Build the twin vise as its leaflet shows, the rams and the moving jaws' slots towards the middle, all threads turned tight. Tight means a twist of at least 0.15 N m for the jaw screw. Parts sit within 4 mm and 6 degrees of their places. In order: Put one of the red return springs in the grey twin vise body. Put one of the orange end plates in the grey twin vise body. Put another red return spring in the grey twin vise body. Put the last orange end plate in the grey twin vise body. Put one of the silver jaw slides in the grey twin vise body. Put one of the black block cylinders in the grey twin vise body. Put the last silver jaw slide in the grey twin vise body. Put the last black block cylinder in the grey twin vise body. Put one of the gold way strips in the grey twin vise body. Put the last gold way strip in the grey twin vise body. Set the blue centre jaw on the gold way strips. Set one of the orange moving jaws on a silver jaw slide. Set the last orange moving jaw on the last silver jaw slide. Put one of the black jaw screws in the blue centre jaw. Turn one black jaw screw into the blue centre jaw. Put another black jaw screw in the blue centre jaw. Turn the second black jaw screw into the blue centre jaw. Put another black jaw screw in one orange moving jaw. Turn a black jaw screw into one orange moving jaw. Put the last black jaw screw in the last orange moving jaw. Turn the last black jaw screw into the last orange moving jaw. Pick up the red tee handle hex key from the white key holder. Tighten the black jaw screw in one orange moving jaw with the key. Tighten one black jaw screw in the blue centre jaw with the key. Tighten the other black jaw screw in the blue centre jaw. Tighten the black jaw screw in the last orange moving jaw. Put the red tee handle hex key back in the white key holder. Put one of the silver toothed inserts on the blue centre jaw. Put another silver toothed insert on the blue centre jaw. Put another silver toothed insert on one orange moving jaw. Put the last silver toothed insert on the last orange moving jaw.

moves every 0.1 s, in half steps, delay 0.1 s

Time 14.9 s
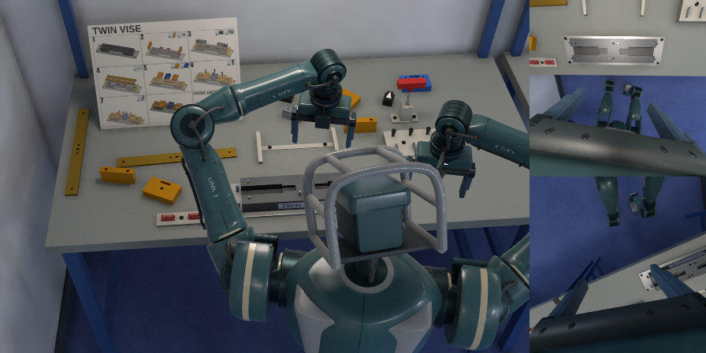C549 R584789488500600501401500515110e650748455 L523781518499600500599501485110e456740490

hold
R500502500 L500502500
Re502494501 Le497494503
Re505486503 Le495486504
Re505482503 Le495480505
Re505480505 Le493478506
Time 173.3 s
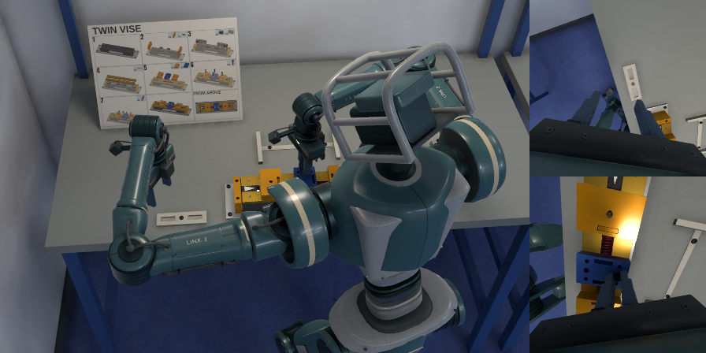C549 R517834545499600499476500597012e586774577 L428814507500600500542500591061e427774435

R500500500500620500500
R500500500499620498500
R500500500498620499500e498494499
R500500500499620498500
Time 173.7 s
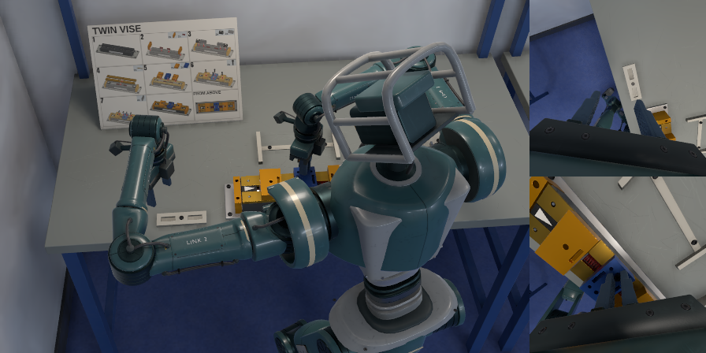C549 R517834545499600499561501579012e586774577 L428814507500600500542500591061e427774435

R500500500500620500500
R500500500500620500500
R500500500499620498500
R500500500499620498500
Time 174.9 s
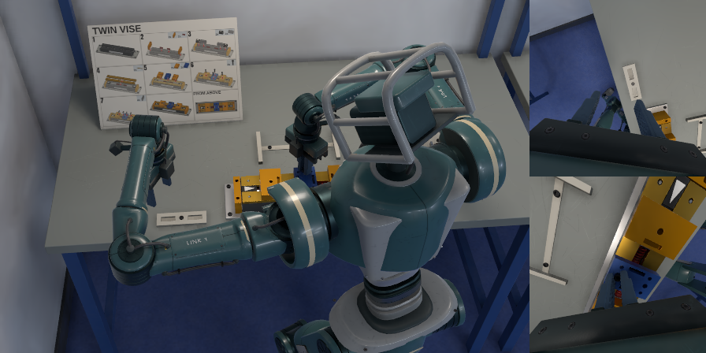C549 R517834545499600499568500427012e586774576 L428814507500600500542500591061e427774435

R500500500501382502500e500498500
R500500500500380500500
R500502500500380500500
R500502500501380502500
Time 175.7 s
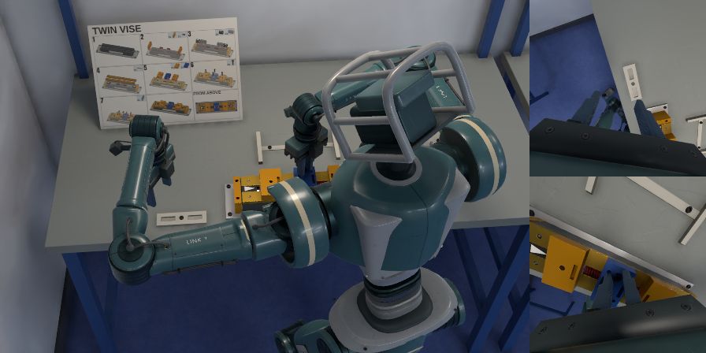C549 R517835545499600499566501575019e586774577 L428814507500600500542500591061e427774435

R500500500501382502500
R500500500501380502500
R500500500501380502500
R500500500500380500500
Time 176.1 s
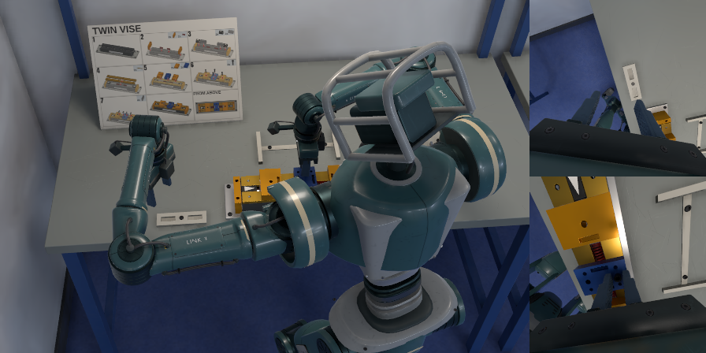C549 R517835545499600499472501596019e587775577 L428814507500600500542500591061e427774435

R500500500500380500500
R500500500501380502500
R500500500501380502500
R500500500501380502500
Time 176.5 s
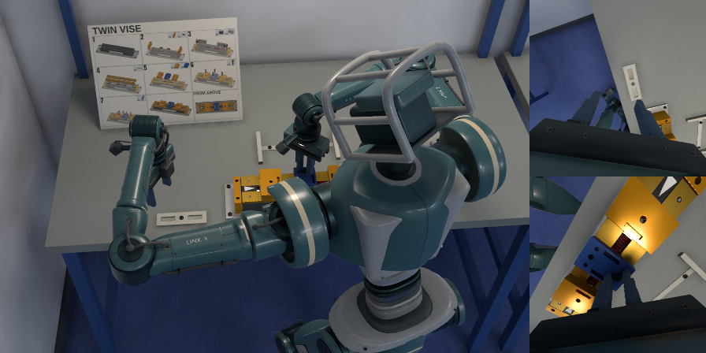C549 R517835545499600499407499537019e587776577 L428814507500600500542500591061e427774435

R500500500501380502500
R500500500501380502500
R500500500500380500500
R500500500502380499500
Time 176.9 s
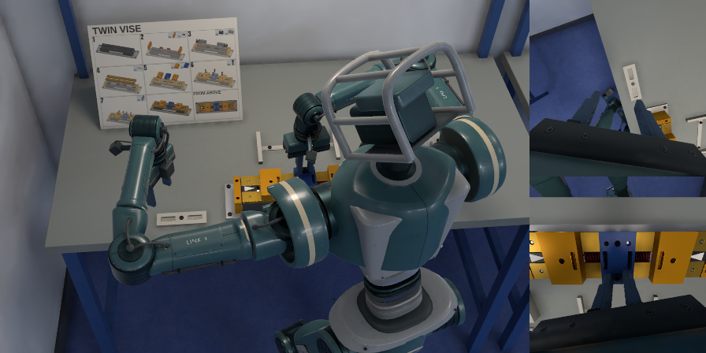C549 R517835545499600499413498451019e587776577 L428814507500600500542500591061e427774435

R500500500501380502500
R500500500501380502500
R500500500501382502500
R499500498500388500500
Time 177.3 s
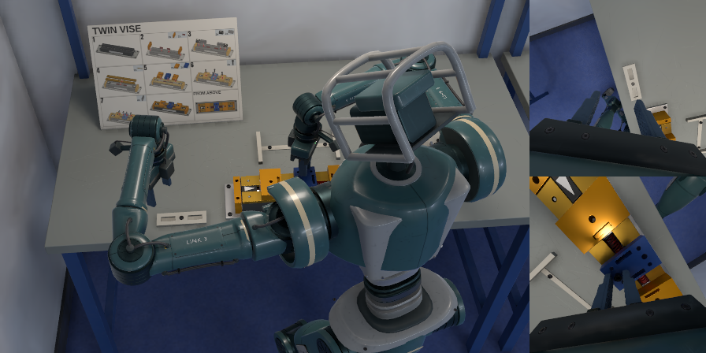C549 R517835545499600499485499401019e587776577 L428814507500600500542500591061e427774435

R500500500500430500500
hold
hold
R500500500500500500500
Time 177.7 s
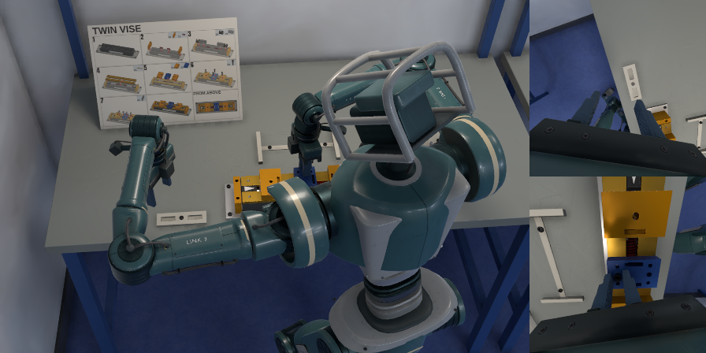C549 R517835545499600499527499404019e587776577 L428814507500600500542500591061e427774435

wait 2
R500500500500550500488
R500500500500600500500e498492499
R500500500499618498500
R500500500499620498500
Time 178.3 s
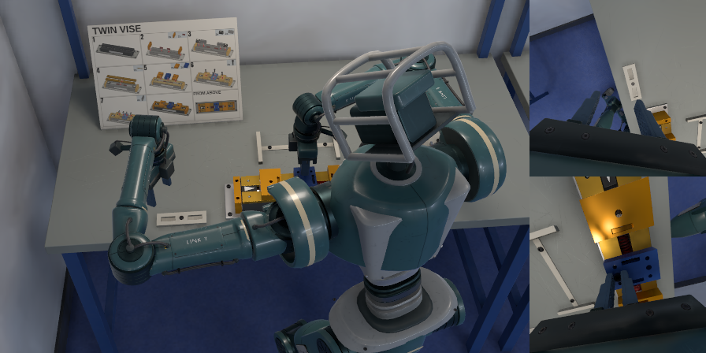C549 R517835545499600499480499402012e587775577 L428814508500600500542500591061e427773435

R500500500499620498500
R500500500499620498500
R500500500499620498500
R500500500500620500500
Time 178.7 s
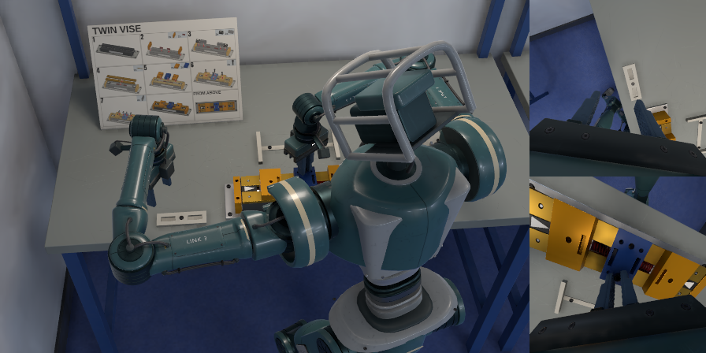C549 R517835546499600499411499455012e586776577 L428814507500600500542500591061e427773435

R500500500500620500500e500494500 Le500502500
R500500500499620498500
R500500500499620498500
R500500500499618498500
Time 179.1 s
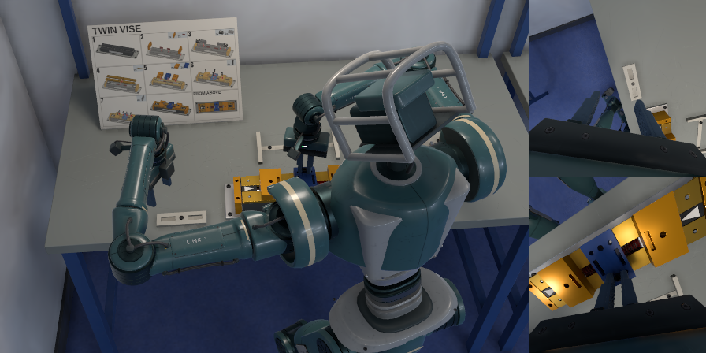C549 R517835545499600499409500542012e586775577 L428814507500600500542500591061e427774435

R500500500500620500500
R500500500500620500500
R500500500499620498500e500494500
R500500500499620498500
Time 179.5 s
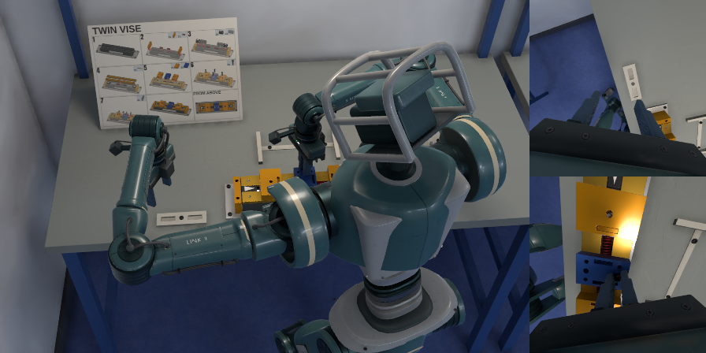C549 R517835545499600499476500597012e586775577 L428814507500600500542500591061e427774435

R500500500499620498500
R500500500500620500500
R500500500500620500500
R500500500499620498500e500494500
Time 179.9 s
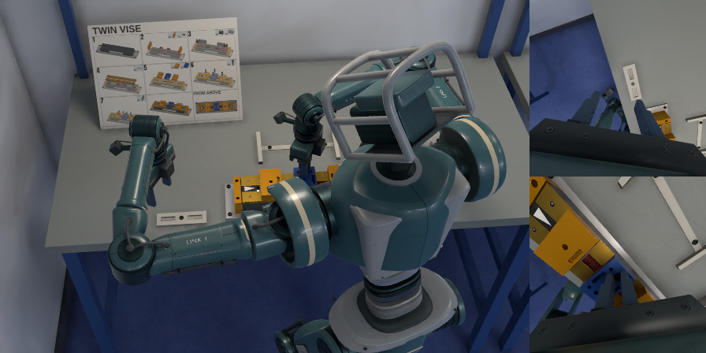C549 R517835545499600499561501579012e587775577 L428814507500600500542500591061e427774435

R500500500499620498500
R500500500499620498500
R500500500499620498500
R500500500499620498500
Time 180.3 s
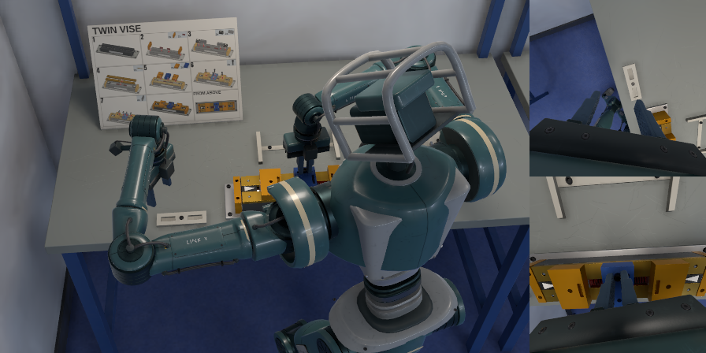C549 R517835545499600499600501501012e586774577 L428814507500600500542500591061e427774435

R500500500499620498500
R500500500499612498500e500494500
R500500500500570500500
R500500500500524500500
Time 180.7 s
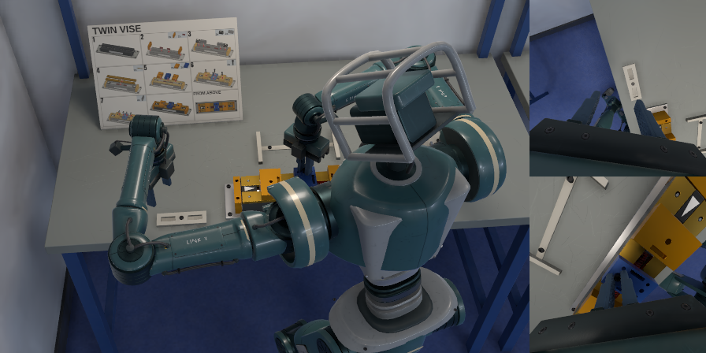C549 R517835545499600499568500427012e586773576 L428814507500600500542500591061e427774435

hold
hold
R500500500500500500511
hold
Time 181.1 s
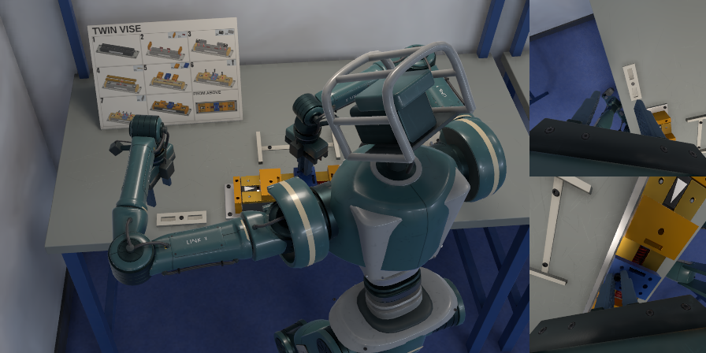C549 R517835545499600499565500424013e586773576 L428814507500600500542500591061e427774435

hold
hold
R500498500
hold
R500482500
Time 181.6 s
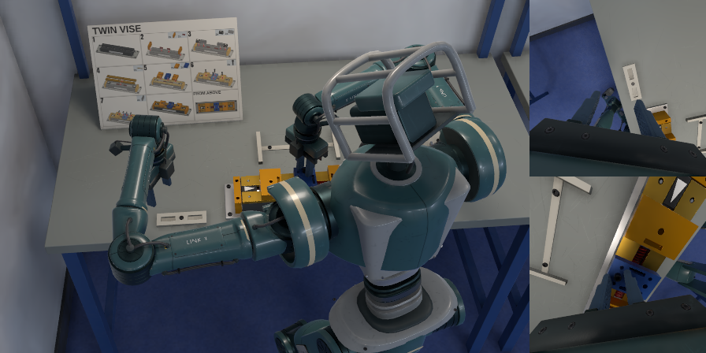C549 R517835545499600499565500424023e586773576 L428814507500600500542500591061e427774435

R501458502
R522450513500486500500
R557464534500466500500
R584486552499450498500
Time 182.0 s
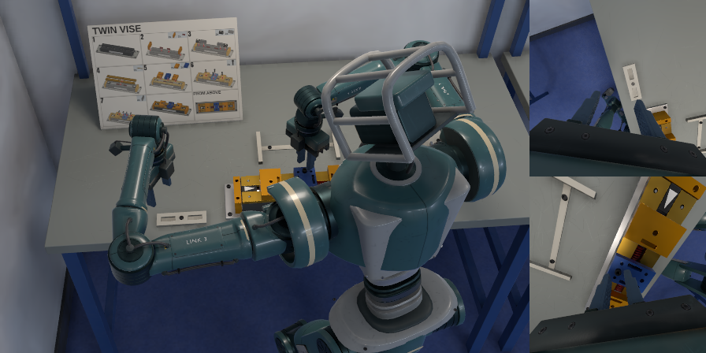C549 R520827547499600499571500430023e593769578 L428814507500600500542500591061e427774435

R596504557499438498500
R600516556499430498500
R600518556500424500500
R601516558500420500500
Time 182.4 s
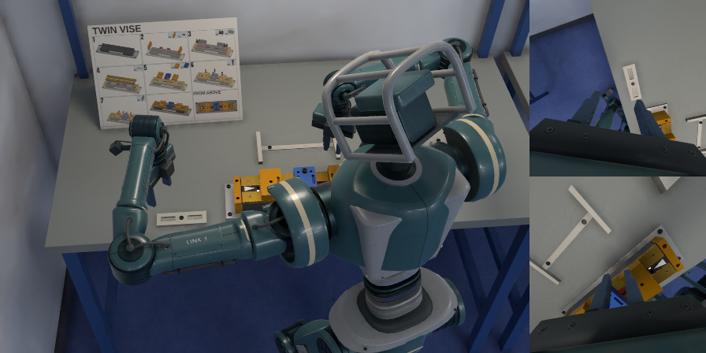C549 R541828560500600499595500470023e618772578 L428814507500600500542500591061e427774435

R599516558499418498500
R599518558499416498500
R598516556500416500500
R598516556500418500500
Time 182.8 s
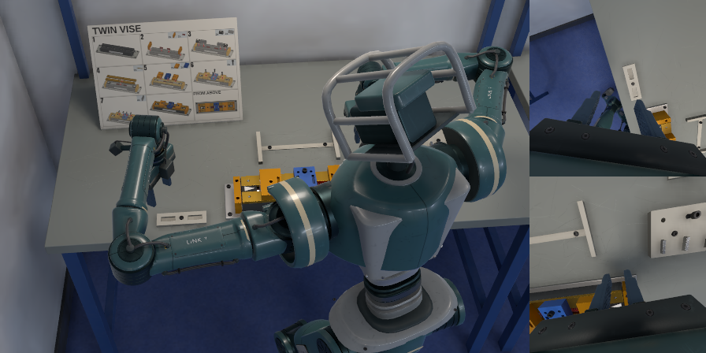C549 R563831573500600499595500531023e641775571 L428814507500600500542500591061e427774435

R599516558500422500500e582502451
R598518556500428500500e572502452
R596518555500436500500e563504450
R581522548500448500500
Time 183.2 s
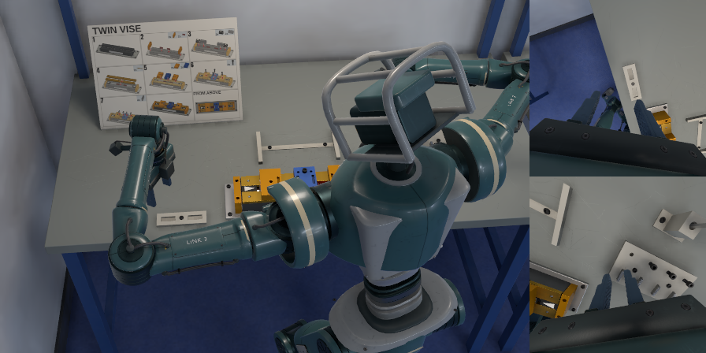C549 R584835585500600499564501576023e658776561 L428814507500600500542500591061e427774435

R557526534500464500500
R534522520502478499500
R515510508502490499500
R502502501
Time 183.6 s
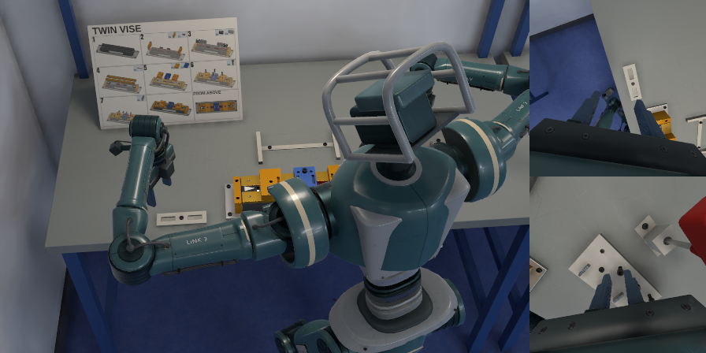C549 R596840592500600500545500590023e662777556 L428814507500600500542500591061e427774435

hold
hold
hold
R499506502
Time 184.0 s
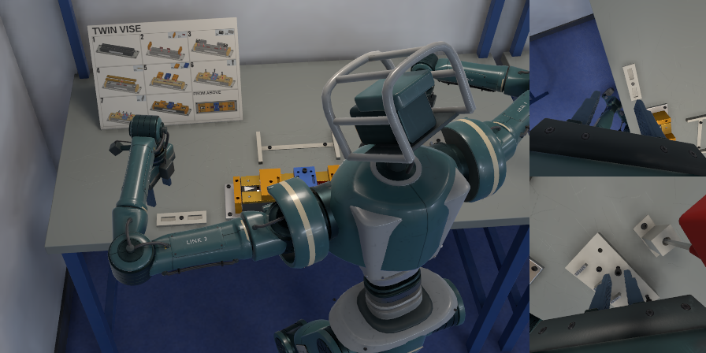C549 R596840591500600500544500590023e662777557 L428814507500600500542500591061e427774435

R497510503501500502500
R499514502
R500514500
R500512500
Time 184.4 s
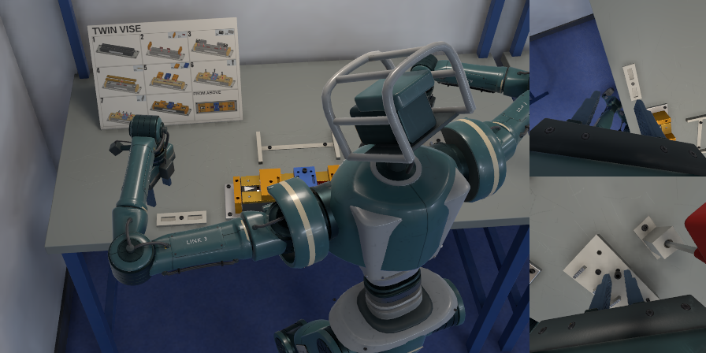C549 R595842592499600500544500590023e662778557 L428814507500600500542500591061e427774435

R500510500
R500506500
hold
hold
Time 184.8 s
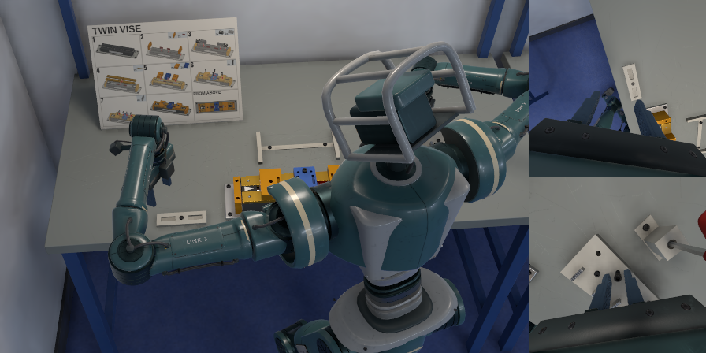C549 R595844592499600500544500590023e662778557 L428814507500600500542500591061e427774435

R500500500500500500477
hold
hold
hold
hold
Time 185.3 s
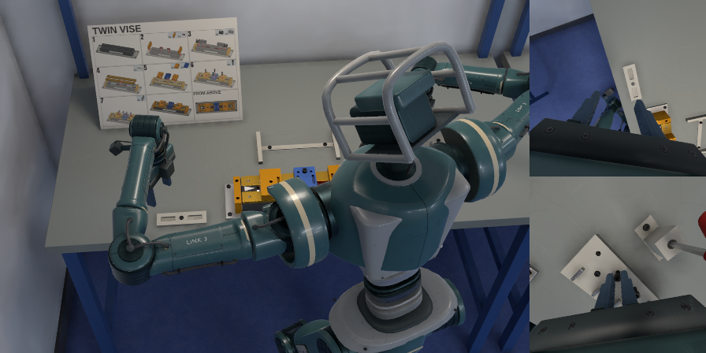C549 R595844592499600500544500590011e662778557 L428814507500600500542500591061e427774435

hold
R500484500
R500454500500498500500
R485430490500476500500
R461422471498438501500
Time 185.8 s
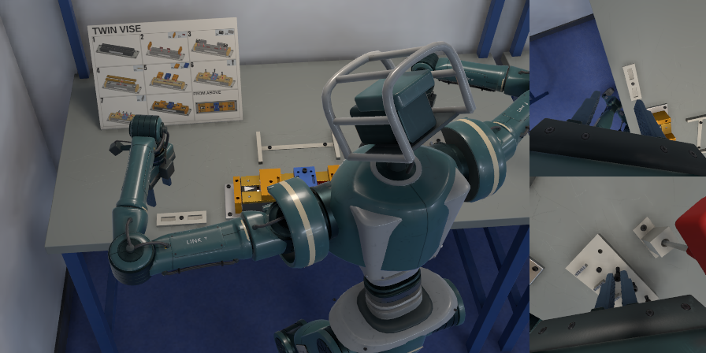C549 R594835591499600501538500593011e662776557 L428814507500600500542500591061e427774435

R440434456498412501500
R430458448498402501500e461480533
R427480445500400500500
R431490446500402500500
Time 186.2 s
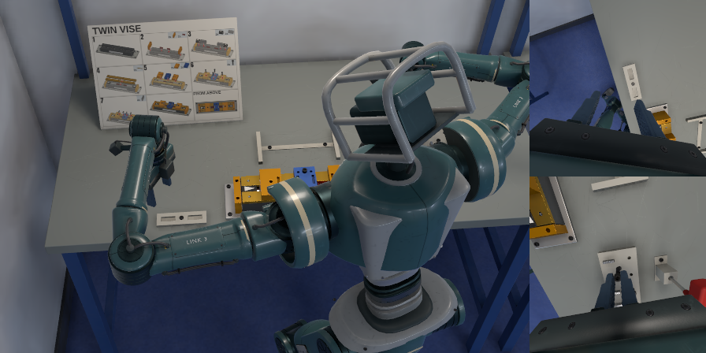C549 R580825580499600500468500595011e654773564 L428814507500600500542500591061e427774435

R434496447498402501500
R434496449498400501500
R437496453499400502500e440490531
R439496452499400502500
